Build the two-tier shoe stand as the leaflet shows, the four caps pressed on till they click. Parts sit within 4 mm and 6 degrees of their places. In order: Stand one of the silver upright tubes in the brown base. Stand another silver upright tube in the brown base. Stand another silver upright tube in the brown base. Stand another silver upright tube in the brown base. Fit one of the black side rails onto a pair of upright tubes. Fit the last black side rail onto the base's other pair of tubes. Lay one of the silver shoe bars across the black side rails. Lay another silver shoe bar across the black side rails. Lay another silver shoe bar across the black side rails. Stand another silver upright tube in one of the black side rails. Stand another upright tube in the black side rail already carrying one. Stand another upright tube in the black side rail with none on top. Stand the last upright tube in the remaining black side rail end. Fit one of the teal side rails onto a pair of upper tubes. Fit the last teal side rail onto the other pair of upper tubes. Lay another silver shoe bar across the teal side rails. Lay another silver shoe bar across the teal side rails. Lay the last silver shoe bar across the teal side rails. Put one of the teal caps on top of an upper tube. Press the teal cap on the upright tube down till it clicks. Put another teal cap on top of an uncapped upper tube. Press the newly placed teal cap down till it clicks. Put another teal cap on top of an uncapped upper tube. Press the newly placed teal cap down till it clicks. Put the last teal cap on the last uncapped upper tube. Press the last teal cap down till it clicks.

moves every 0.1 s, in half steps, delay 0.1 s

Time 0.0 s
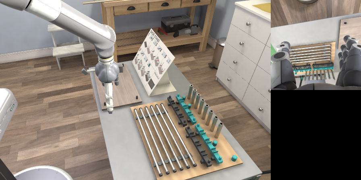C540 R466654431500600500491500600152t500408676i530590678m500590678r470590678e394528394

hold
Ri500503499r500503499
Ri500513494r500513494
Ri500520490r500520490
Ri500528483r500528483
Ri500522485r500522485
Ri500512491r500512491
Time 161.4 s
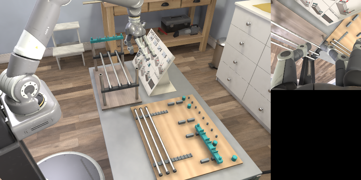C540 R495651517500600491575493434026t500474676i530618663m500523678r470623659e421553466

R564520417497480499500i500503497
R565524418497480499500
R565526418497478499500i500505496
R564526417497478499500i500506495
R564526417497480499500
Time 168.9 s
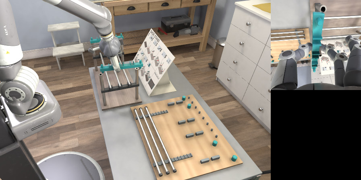C540 R469647481517597516477488597015t500479675i530594676m500518677r470595676e389529421

R493512511501494502500
hold
hold
hold
hold
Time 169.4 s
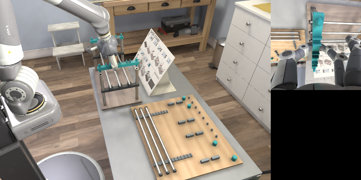C540 R466649485515597517471488595015t500479675i530594676m500518677r470595676e390529421

hold
R501506502499500498500
R501514502496500498500
R498518501
R498520501
R500520500
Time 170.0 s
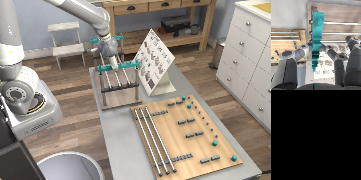C540 R466652485516598515471489595015t500479675i530594676m500518677r470595676e392529422

R500520500
R500516500
R499512498
hold
hold
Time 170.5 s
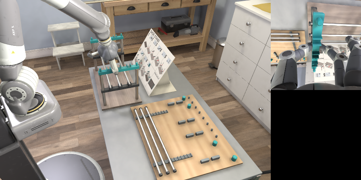C540 R466657485516598515471490595015t500479675i530594676m500518677r470595676e396530422

hold
Rt500515494m500478491
R500498500t500505498m500492497
Rt500499500m500501500
Rt500498500m500502500
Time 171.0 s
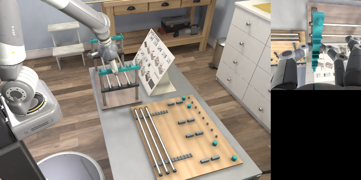C540 R466657485516598516471489595017t500478675i530594676m500519678r470595676e396530422

Rt500497500m500502500
R500498500t500496500m500503500
R500488500t500496500i500502499m500504500r500502499
R500474500t500498500i500510495r500510495
R500458500t500499500i500516492m500503500r500517491
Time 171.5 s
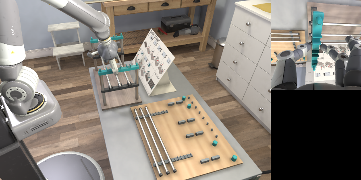C540 R466655485516597516471489595026t500474675i530595675m500523678r470596676e395530422

R502450499t500499500i500521488r500519489
R500458500i500515490r500516489
R500472500i500513490r500510492
R500488500i500509493r500508493
R500496500i500507495r500508493
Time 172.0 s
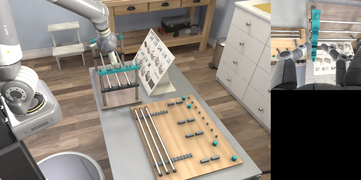C540 R466645485516597516471489595029t500473676i530619661m500525678r470616664e388529421

Rr500509492
Ri500501499r500505496
Rm500501500r500504496
Rt500490504i500496504m500510503r500498502
Rt500471507i500487510m500530506r500487510
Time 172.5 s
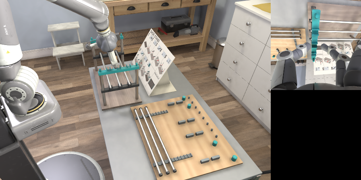C540 R466644485516598516471489595030t500472676i530623659m500526678r470623658e387529421

Rt500448504i500476515m500545503r500476516
Rt500445497i500477514m500552498r500477515
Rt500461494i500480510m500538494r500480510
Rt500480495m500522495r500487506
Rt500489496
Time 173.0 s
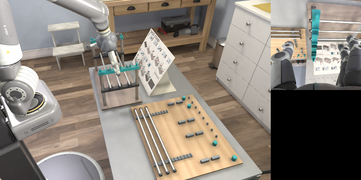C540 R466644485516598516471489595147t500415678i530595676m500585680r470595676e387529421

Rt500493498r500497501
R502498499500502500500t500501498i500495500m500497499r500495500
R508488493498506501500t500511500i500487501m500488500r500488500
R514478484498512501500t500511500i500488500r500488500
R525478471497520502500t500510499i500488500m500489500r500489500
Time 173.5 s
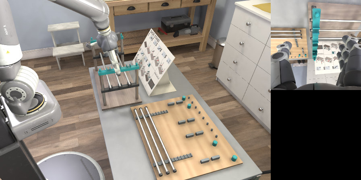C540 R467643484516598514474490596143t500415677i530582679m500582679r470582679e387529421

R536480459497524502500t500508499i500489499m500490499r500489499
R544488452497526502500i500489500m500489500r500489500
R544496450497526502500t500506500i500488500m500489500r500489500
R544502450498526504500t500507500i500488500m500488500r500488500
R543508451496526505500t500508500i500488500m500489500r500488500
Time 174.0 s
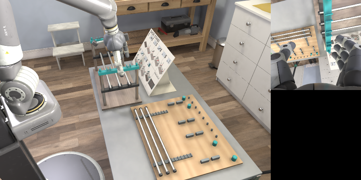C540 R478639472516598508497492600117t500426676i530565678m500566678r470565678e389529420

R543516451495526503500t500509500i500488500m500489500r500488500
R542520453497524502500t500509500i500488500m500488500r500488500
R543524455498524504500t500510500i500488500m500488500r500488500
R540528454498526504500t500510500i500488500m500488500r500488500
R540534457498526504500t500511500i500488500m500488500r500488500
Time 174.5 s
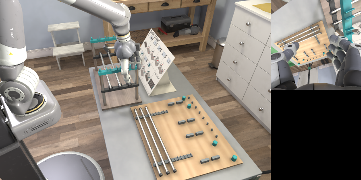C540 R490645459513599502522496597087t500438676i530547678m500548678r470547678e400530420

R536534459497526502500t500511500i500488500m500488500r500488500e549512491
R536538459497526502500t500510500i500488500m500488500r500488500
R536540459499526503500t500511500i500488500m500488500r500488500
R533542461499524503500t500512500i500488500m500487500r500488500
R534544463499524503500t500512500i500490500m500488500r500489500
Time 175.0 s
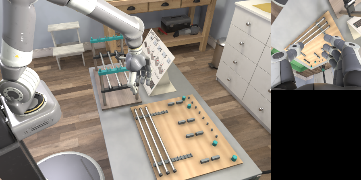C540 R500655448509600497546498589055t500452676i530529678m500530678r470529678e414534418

R532546464499526503500t500512500i500495500m500494500r500494500
R532548464500526504500t500513500i500496500m500496500r500496500
R531548467500524504500t500513500i500498500
R529550466499524503500t500513500
R528552469499526503500t500506498i500496499m500496499r500496499
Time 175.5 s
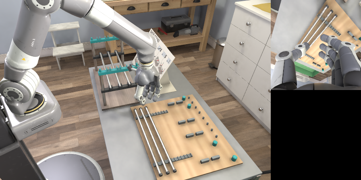C540 R509668438504600495566501575028t500470677i530521678m500521678r470521678e428541417

R528552469499526503500t500504500i500499500m500499500r500500499
R526554470500526504500t500503500i500501500r500501500
R526556470500526504500i500502500m500501500
R526556470499524503500t500502500i500501500
R525558471501524502500
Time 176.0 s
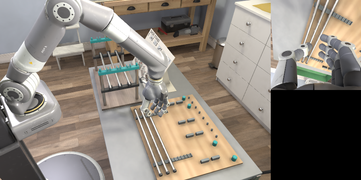C540 R516683430498600494582505557020t500477676i530520678m500520678r470521678e442550417

R522558475502526503500
R522560475502526503500
R520562479502524503500
R516558481501524502500
R511546487501520502500
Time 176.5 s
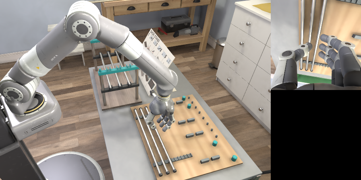C540 R522700423493600497593508535020t500477676i530521678m500520678r470521678e454562415

R506530494501514502500
R501514497
hold
hold
hold
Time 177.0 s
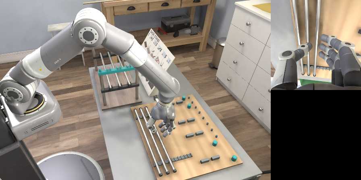C540 R523706422492600498596509527020t500477676i530521678m500520678r470521678e459568415

R505510501501500497500
R508520502
R504528502
R501530502
R500526500
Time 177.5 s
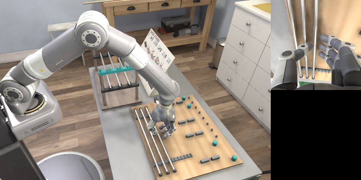C540 R524710422493600498596508527020t500477676i530521678m500520678r470521678e460570415

R500516500t500505500i500496500m500496500r500496500
R495510499t500499500i500495500m500495500r500495500
R492504498t500499500m500495500r500495500
Ri500495500m500495500r500495500
Rt500500501i500499500m500499500r500499500
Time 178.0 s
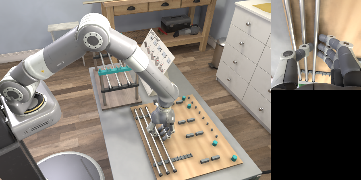C540 R524713422493600498596507527010t500482674i530516678m500516678r470516678e462572415

Rt500508497i500496498m500496498r500496498
Rt500517493i500492496m500492496r500492496
Rt500522490i500489495m500488495r500488495
R497500499
R497494499i500489495m500488495
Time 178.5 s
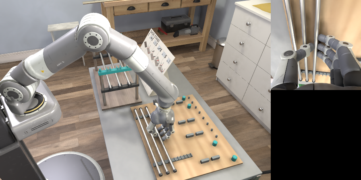C540 R523713422493600498596507527006t500484674i530514677m500514677r470514677e462572415

R500486500r500488495
R500478500i500488496
R501468502
R505450511
R508434525
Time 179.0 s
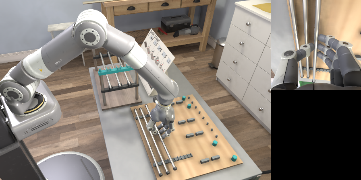C540 R523708422493600498596507527006t500485674i530514678m500514677r470514677e460569415

R511424545499500498500
R513420560
R512422570500500500500
R511424573502500499500
R509426576
